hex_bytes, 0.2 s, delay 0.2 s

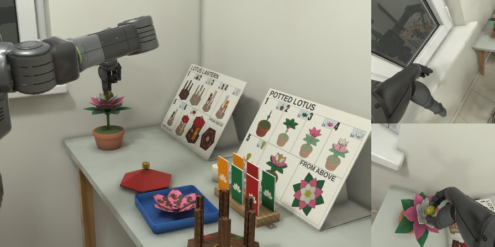R -288 376 1604, 0 100 0, -10 0 100, 24, tips 15 28 124, 24 67 125, 6 66 126, -9 40 66, -21 39 59. L -795 235 1377, 0 100 0, 0 0 -100, 96, tips 15 12 123, 21 -106 124, 4 -106 125, -13 -107 122, -28 -104 102. Camera 591, 0 30 95, 100 0 0

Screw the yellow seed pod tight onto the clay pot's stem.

8077FB80480480CCBEF2980C82E7EF7FF7EF7F88007EC7F78028007DE8008008007FF800800800800800000800800800800800800800800800800800800800800800
